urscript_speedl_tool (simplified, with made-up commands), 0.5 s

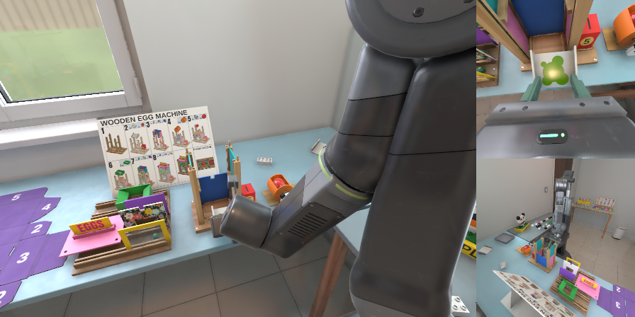R -36 470 401, -16 77 62, 97 0 25, 59. Base. Camera 1303, -2 54 84, 100 3 0

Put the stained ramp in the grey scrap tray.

speedl(in_tool([0.048, 0.217, -0.049, -0.26, 0.00, 0.31]), a=5)
rq_move(113)
set_base([0.000, 0.000, 0.000])
